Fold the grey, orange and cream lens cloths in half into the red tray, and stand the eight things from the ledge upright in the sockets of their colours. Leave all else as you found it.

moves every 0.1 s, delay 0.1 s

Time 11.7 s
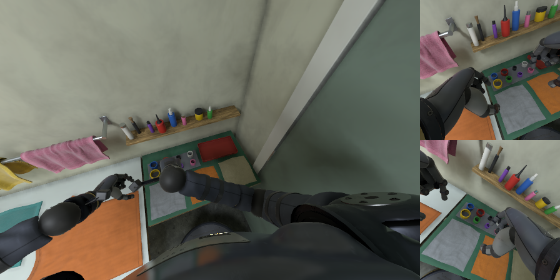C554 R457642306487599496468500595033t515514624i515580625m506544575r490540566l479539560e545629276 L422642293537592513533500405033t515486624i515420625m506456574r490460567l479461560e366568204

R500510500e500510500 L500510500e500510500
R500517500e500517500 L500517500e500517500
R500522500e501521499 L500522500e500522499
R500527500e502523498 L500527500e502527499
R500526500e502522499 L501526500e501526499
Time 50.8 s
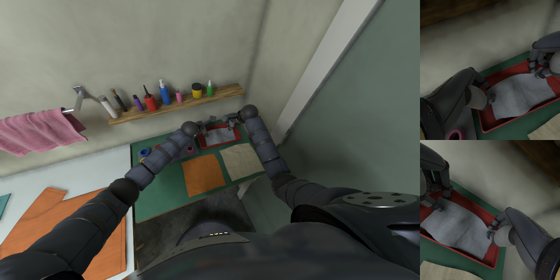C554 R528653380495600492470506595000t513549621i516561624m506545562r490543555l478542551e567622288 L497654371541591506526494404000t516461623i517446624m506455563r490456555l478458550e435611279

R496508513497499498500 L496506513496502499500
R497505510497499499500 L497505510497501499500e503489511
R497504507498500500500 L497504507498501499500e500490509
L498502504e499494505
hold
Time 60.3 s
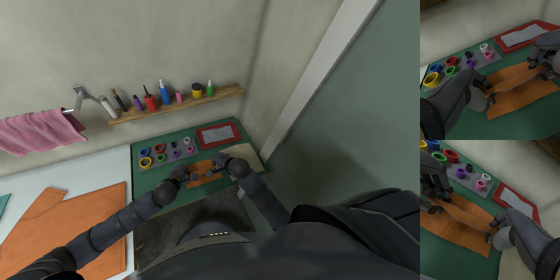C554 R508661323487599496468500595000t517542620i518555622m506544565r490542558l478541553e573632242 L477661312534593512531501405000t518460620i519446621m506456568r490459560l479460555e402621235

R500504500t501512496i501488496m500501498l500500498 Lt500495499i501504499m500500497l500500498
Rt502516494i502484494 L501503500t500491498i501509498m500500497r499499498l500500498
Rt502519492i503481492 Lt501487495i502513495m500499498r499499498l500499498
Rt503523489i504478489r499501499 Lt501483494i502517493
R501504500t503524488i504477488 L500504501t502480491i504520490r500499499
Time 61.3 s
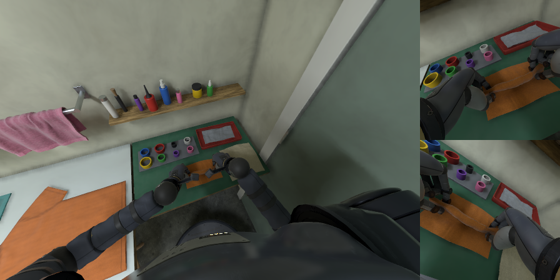C554 R508661323487599496468499595000t514543621i516556623m507545562r490543556l478542550e573632242 L477661313534593512531501405000t516459621i517446623m507455563r490457556l478458551e403621236

Rt504524488 Lt503475488
hold
L500503500
hold
Lt503475488
R501503500t505524488
hold
Ri505474487 Li505526487
Li505526486
Rt505525488 Lt503474487
Ri505474486 Li505526486
Rt505526487
R501504500i505473486
hold
Li505527486
hold
Rt505527486
Lt503473487
Ri505473485 L500504500
Li505527485
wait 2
Li505528485
hold
Lt503472486
L500504500
hold
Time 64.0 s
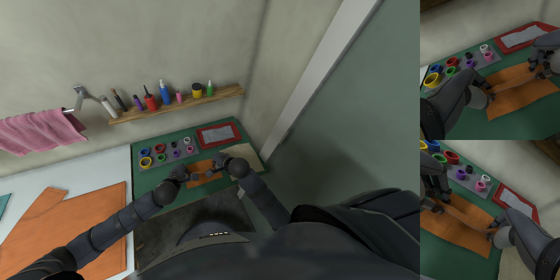C554 R508661323487599497468499595000t513543622i517555624m507545562r490543556l478542550e573632242 L477661313534593512531501405000t516459623i517446624m507455563r490457556l478458551e403621236

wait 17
R501498500 L500499500499500500500
R501492500499501499500 L500492500
R500483501500501499500t505524489i504476488 L500483501t503475488i505525487
R500476502501501498500t504517494i503483493 L500476502t502482493i503518492m500499499r500499499l500500499
R502472504503502498500t503510497i501489496l500501500 L501473505502500499500t501489496i502512495
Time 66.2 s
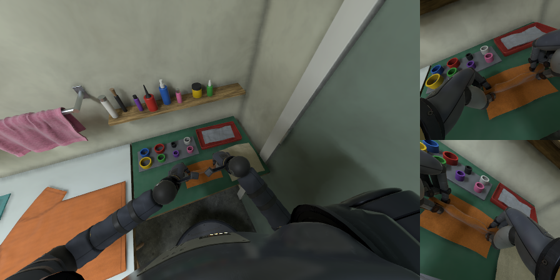C554 R508657323488599496469500595000t513543622i517555624m507545562r490543556l478542550e572632243 L477657312534593511531500405000t516459623i517446624m507455563r490457556l478458551e402621236

R505473507504502498500t502511496i500488495 L502473508504500498500
R507479511505501499500 L505479511504500499500e502498511
R509485514505501499500 L507486513504499500500e505500513
R512490517504501500500t504513495i503486495 L509491517504499500500t501487495i502514494r500500501
R514493520504501500500t504517493i503483493 L511493520504499500500t502483494i503517493m500501501
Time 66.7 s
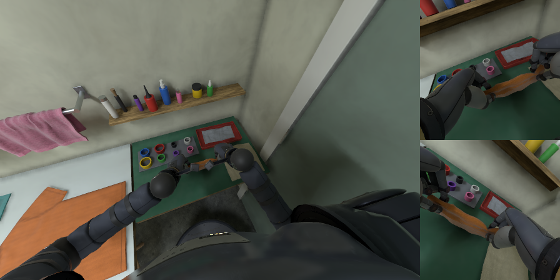C554 R511645327490599503471494596000t513543623i516555624m507545562r490543556l478542550e571633248 L479646317536592517532505405000t515459623i517446624m507454562r490457555l478458550e404621242

R516496522504500500500t505520492i504480491 L513495523504498501500t502480492i504520491l500500501
R516497523504500500500t505523489i504477488 L515497524503498501500t503477490i505523489
R515498521t506526487i506474486 L513498521503499500500t503474487i505527486
R511499516502500501500t506529485i506471484 L510499516502499500500t504471485i506529484
R506500508 L505501508l501500500
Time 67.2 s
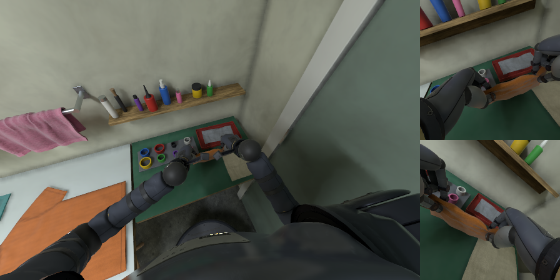C554 R518643338490599510472488595000t513543623i516555625m507545562r490543556l478542550e576631253 L486643329535591523534511407000t515459623i516446625m507455563r490457556l478458551e412622250

R502500503
Rt505522490i504477489 L499500500
Rt505523489 Li506530484
Rt506526487i505474486
Rt505524489i504476488 Lt502478490i504523489m500499499r500500499
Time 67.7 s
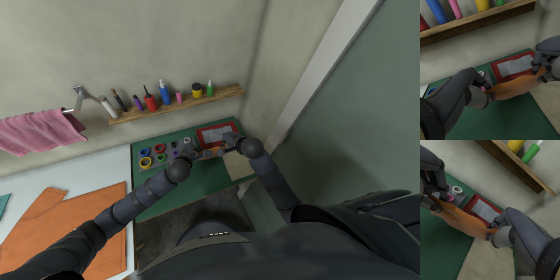C554 R520643341489599511472487595000t513543623i517555625m507545562r490543556l478542550e577631254 L488643331535591524534512407000t516459623i517446625m507455563r490457556l478458551e415623251

Rt504516494i503483493 Lt502485495i503515494l500499499
Rt504517493i503482492
Rt502514495i500485494 Lt501486495i502514494
Rt502511495i494490495e488504494
Ri496491496e478507489 Ll500501501
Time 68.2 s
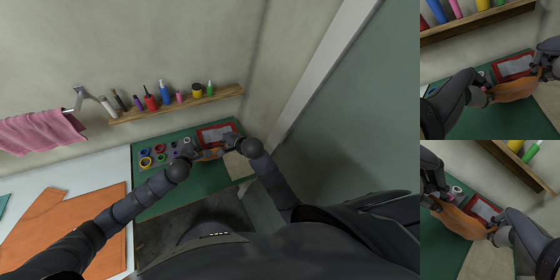C554 R520643341489599511472487595000t512546622i523551624m507545562r490543556l478542550e577631254 L488643331535591524535512407000t517459624i519445625m507454562r490457555l478457550e415623251

Rt508510497i501489495e477506489 Lt500486494i500515493m500501501
Rl501499500 Li500515494
hold
Rt508513495i501486493 Lt502483493i503517493l501500500
Rt508516493i501482491 Lt502480492i504521491
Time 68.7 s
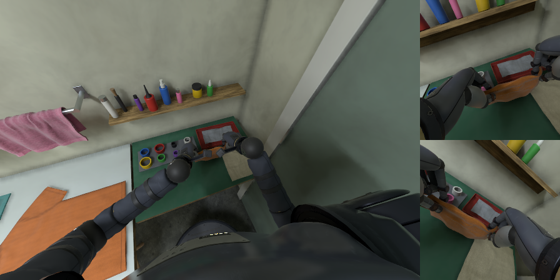C554 R520643341489599511472487595000t508546622i519553624m507545562r490543556l478542550e569633251 L488643331535591524534512407000t515459624i516446625m507455563r490457555l478458551e415623251

Rt509519491i502479489 Lt503476489i505524488
Rt509520490i502478488 Lt503475488i505525487
Rt508514494i501484492 Lt502481492i503519491m500499499
R501500500i502484493
Rt510518493i504481491 Lt502477490i503522489
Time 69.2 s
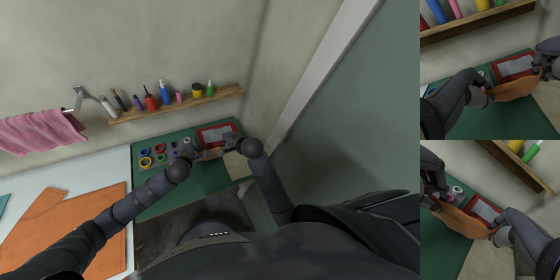C554 R520643341489599511472487595000t507546621i517553624m507545562r490543556l478542550e569633251 L488643331535591524534512407000t516460624i518446625m507455563r490457555l478458551e415623251

Rt509511496i502487494 Lt500484494i499515493
Rt509510497i502489495 Lt500486495i499514494
Rt510513496i503485494 Lt501482493i501517492
Rt510516494i503482492 Lt502479491i502521490m500501501
Rt510519492i503479490 Lt503476489i504524488
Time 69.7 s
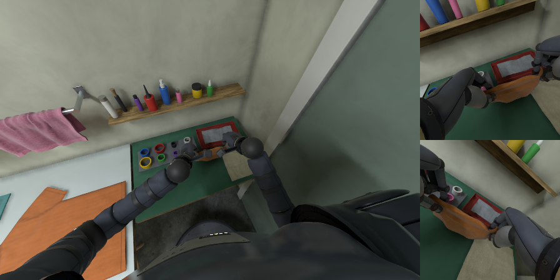C554 R520643341489599511472487595000t508546622i518553624m507545562r490543556l478542550e569633251 L488643331535591524534512407000t515459624i517446625m507454562r490457555l478458551e415623251

Rt509523489i502476487 Lt504473487i505526486
Rt508517493i501482492 Lt503479491i504520490
Ri502482491
Rt510520491i504479489 Lt503476489i504523488
Rt511524489i505475487 Lt504473487i505526486
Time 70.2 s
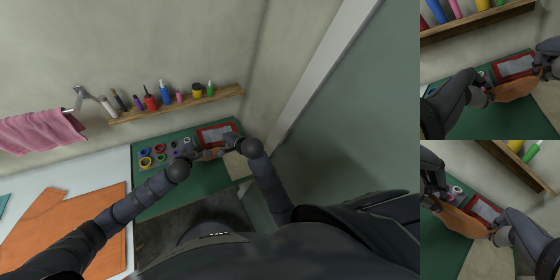C554 R520643341489599511472487595000t507546622i517552625m507545562r490543556l478542550e569633251 L488643331535591524534512407000t515459624i516446625m507455563r490457555l478458551e415623251

Rt511527487i505473485 Lt504471485i506529484
Rt512528485i506472483 Lt504469484i505530483
Rt511528485i505471483
hold
hold
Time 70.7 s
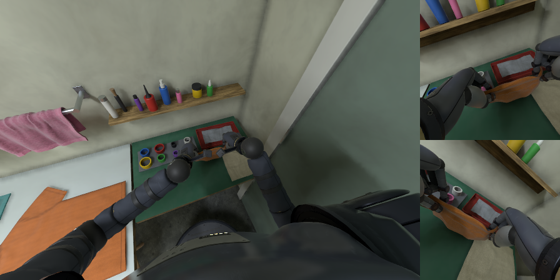C554 R520643341489599511472487595000t507546622i518551624m507545562r490543556l478542550e569633251 L488643331535591524534512407000t515459624i517446625m507455563r490457555l478458551e415623251

hold
hold
hold
hold
hold
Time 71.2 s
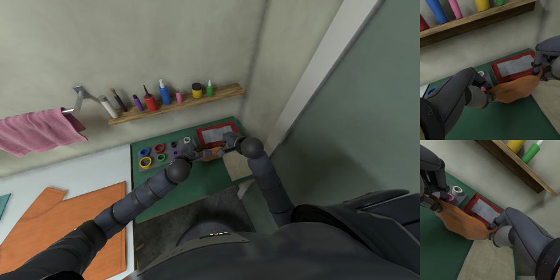C554 R520643341489599511472487595000t507547622i518551624m507545562r490543556l478542550e569633251 L488643331535591524534512407000t515459624i517446625m507455563r490457555l478458551e415623251

hold
hold
hold
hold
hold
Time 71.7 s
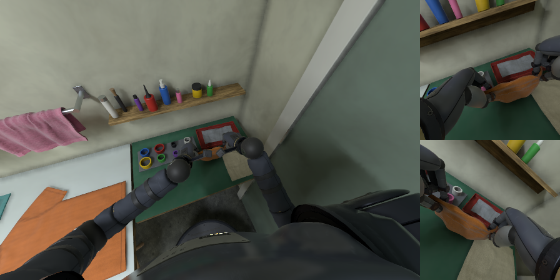C554 R520643341489599511472487595000t507547622i518551624m507545562r490543556l478542550e569633251 L488643331535591524534512407000t514458623i517446625m507455563r490457555l478458551e415623251

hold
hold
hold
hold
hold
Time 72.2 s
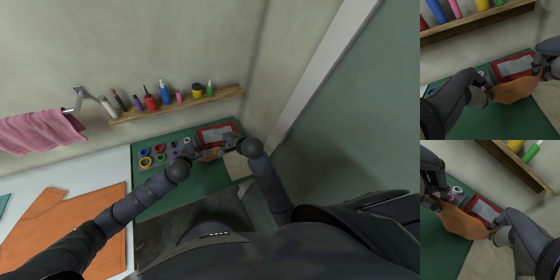C554 R520643341489599511472487595000t507547622i518551624m507545562r490543556l478542550e569633251 L488643331535591524534512407000t514458623i517446625m507455563r490457555l478458551e415623251

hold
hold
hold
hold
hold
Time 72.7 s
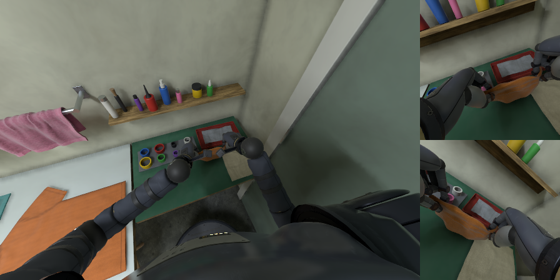C554 R520643341489599511472487595000t508547622i518551624m507545562r490543556l478542550e569633251 L488643331535591524534512407000t513458623i517446625m507455563r490457555l478458551e415623251

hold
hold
R505500503 L503500502
R509500506500501499500 L507500505
R513501509 L511500509
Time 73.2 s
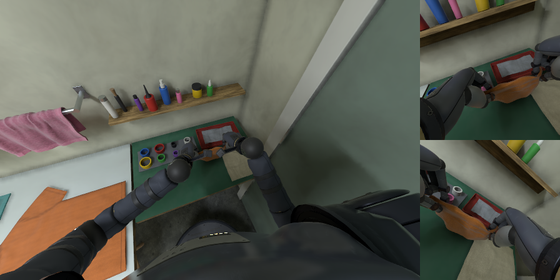C554 R520643341489599511472487595000t508547622i518551624m507545562r490543556l478542550e570633251 L489643331535591524534512407000t513458623i517446625m507455563r490457555l478458551e415623252

R516502512 L514501513501500501500e512499513
R516502515501500499500 L515501515
R515501516 L514501516
R514501517 L512501516
R512502517i505473484 L511501516
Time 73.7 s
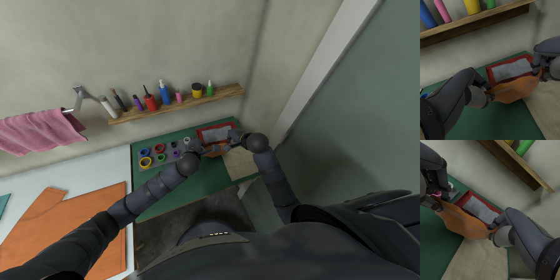C554 R527643347491599511472486595000t507547622i518551624m507545562r490543556l478542550e573632254 L495643338534591525534513407000t513459623i517446625m507455563r490457555l478458551e422623258

R511502517500500499500 L509501517
R510502518 L508501518
R508502519 L506502519499501499500
R505502521499500499500 L503502520
R503503522498500499500 L501503521499501500500e505492514
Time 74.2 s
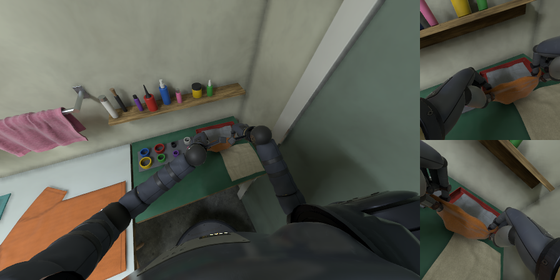C554 R532644356491599511472487595000t507547622i517551624m507545562r490543556l478542550e575630261 L501644347535591524534512407000t513459623i517447625m507455563r490457555l478458551e429621264

R502503523498500499500 L499504522498501500500e504491515
R501504522497500499500 L498504523497501499500e503491515
R499504522496500498500 L497504522496501499500e503491514
R498505521496500498500 L495504521496502499500e503490513
R497506521496500498500 L494505521496502498500e502490512
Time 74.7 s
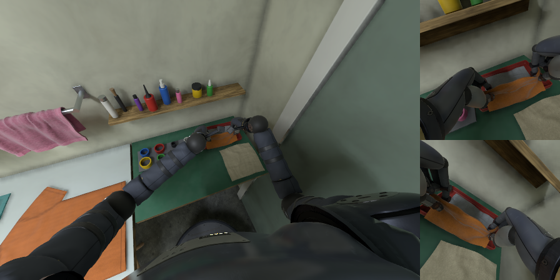C554 R532646367493600506472492596000t507547622i517551624m507545562r490543556l478542550e573628273 L501646358536591519532507406000t512458623i517447625m507455563r490457555l478458551e431617271

R497507520494500498500 L494508520495502498500
R497508519493500498500 L493509519494502498500
R496509519493500498500 L493510519494503498500
R495510518494500498500 L493511519494503498500
R495509518494499498500 L492510518494503499500
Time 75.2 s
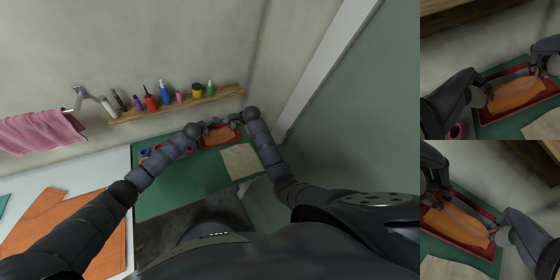C554 R530651377496600495471504596000t507547622i517551624m507545562r490543556l478542550e568624285 L499650368540591509527497404000t512458623i517447625m507455563r490457555l478458551e433611278

R496509516494499498500 L492509516494502499500
R497507513496500498500 L494508513496502499500
R498505509497500498500 L495506509497501499500
R500502505 L496503505
R501500502
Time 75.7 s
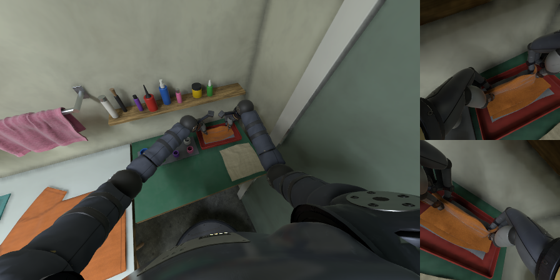C554 R527655384499599486471513595000t507547622i517551624m507545562r490543556l478542550e563619295 L496655375542591499523488403000t512458623i517447625m507455563r490457555l478458551e437606284

hold
hold
R500500500 L500500500
hold
hold
hold
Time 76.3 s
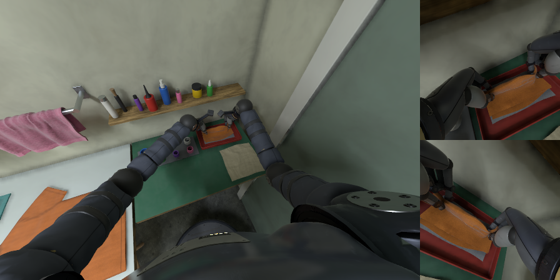C554 R527655384499599485471514595000t507547622i517551624m507545562r490543556l478542550e563619295 L496655376542591499524488404000t512458623i517447625m507455563r490457555l478458551e438606284

R500500500 L500500500
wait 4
Rt511522489i504477487m500500502r500499501l500500501 Lt506475488i504525487m500500501r500501501l500500501
Rt509502498i501495496m500499505r500500503l501498502 Lt505494496i501507495m500500504r500501502l501502502
Rt508482503i498514501m500499510r500498508l501498505 Lt503514501i498488500m500501509r500502505l501502504
Rt508476503i497521502m500500506r500498508l501498507 Lt503519501i498482501m500501509r500502508l501502507
Rt510474503i497524502m500500506l500499506 Lt503521502i498479502
Rt503487501i499511501r500499503 Lt501511501i499490501r500501504
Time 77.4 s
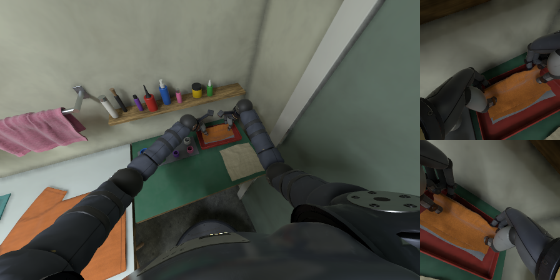C554 R527655384500599485471514595012t514529624i516566625m507544571r490541564l479539557e563618295 L496655376542591499524488404012t515472624i516434625m507456572r490459562l479461557e438606284

Rt500497500i500502500m500500503 Lt500503500m499500502r500500502l500500502
Rl501500501 Li500501500r500500502
R500499502501500500500r500500501 L499499501i500501500
R501499505502500501500i500499500 L497499503501499500500e497497502
R500497508504500502500 L495498507504498501500e495495503
